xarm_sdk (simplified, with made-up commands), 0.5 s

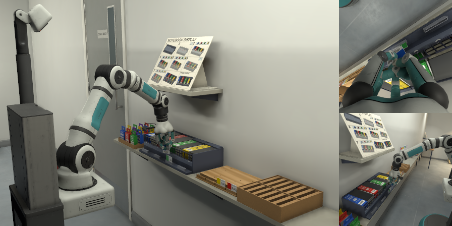R 623 256 106, 12 0 -99, 99 4 12, 2, tips 0 -5 143, -14 4 118, 7 9 148, -6 9 148, 20 7 92. Base. Camera -347 -1274 637, 54 82 -19, 84 -55 -2
arm.set_servo_cartesian([622.9, 255.7, 106.4, 172.9, 0.2, 92.4])
arm.set_gripper_position(10)
arm.move_thumb(0.0, -4.7, 143.5)
arm.move_index(-13.7, 4.5, 117.8)
arm.move_middle(6.6, 9.0, 147.8)
arm.move_ring(-6.1, 9.1, 148.1)
arm.move_little(20.0, 7.2, 91.6)
base.move(0.0, 0.0, 0.0)

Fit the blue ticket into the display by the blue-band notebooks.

arm.set_servo_cartesian([624.4, 405.5, 96.8, 167.6, 3.1, 90.9])
arm.set_gripper_position(1)
arm.move_thumb(0.0, 2.6, 139.4)
arm.move_index(-16.9, 5.2, 113.3)
arm.move_middle(3.0, 6.1, 145.3)
arm.move_ring(-2.7, 6.6, 145.8)
arm.move_little(19.7, 6.8, 94.3)
base.move(-0.2, 0.2, 0.0)
